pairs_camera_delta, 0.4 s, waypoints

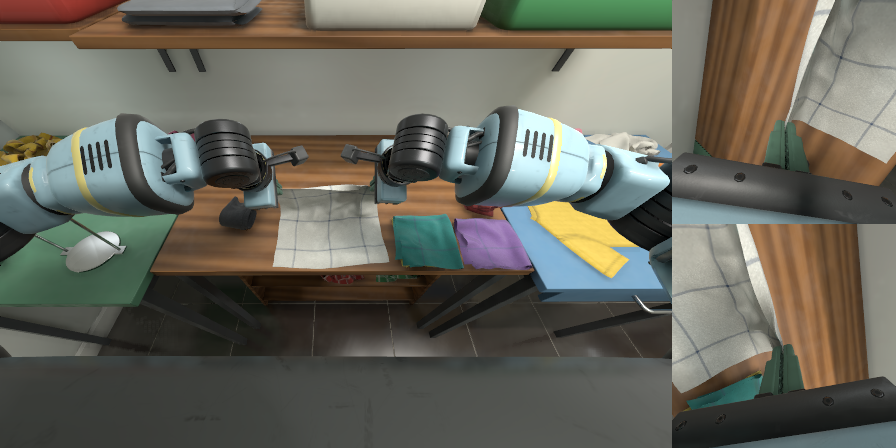R 91 -89 518, -11 7 99, 2 -100 7, 2. L -135 -79 509, 5 6 100, 10 99 -7, 2. Base. Head 0 54. Camera 1268, 0 -58 -81

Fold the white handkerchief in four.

R: position x=+2 y=+36 z=-19 rotation rx=+1.5 ry=-0.3 rz=-0.3 grip=-2 | L: position x=+3 y=+36 z=-19 rotation rx=+1.5 ry=-0.2 rz=-0.5 grip=-2 | head pan=-0.1 tilt=-0.1
